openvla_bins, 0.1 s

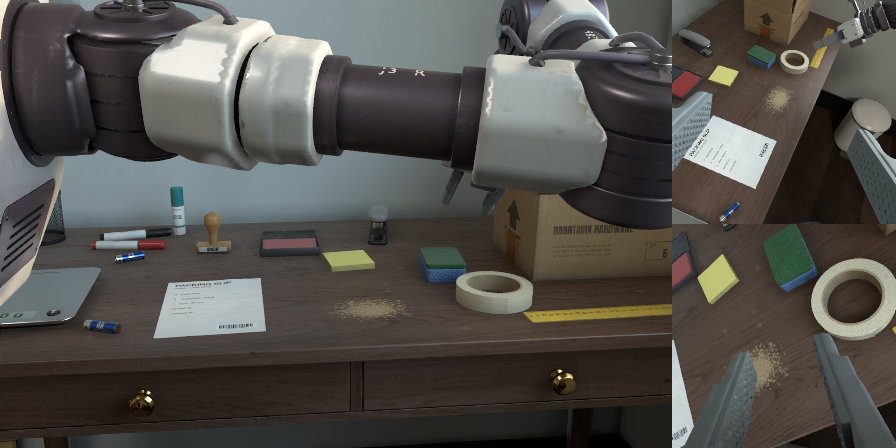R 172 -28 884, -11 51 85, 96 27 -4, 42. L -296 -240 727, 79 38 47, 36 32 -87, 104. Camera 379, 0 -96 -27

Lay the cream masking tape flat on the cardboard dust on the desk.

131 134 141 117 135 125 104 128 128 128 128 128 128 255
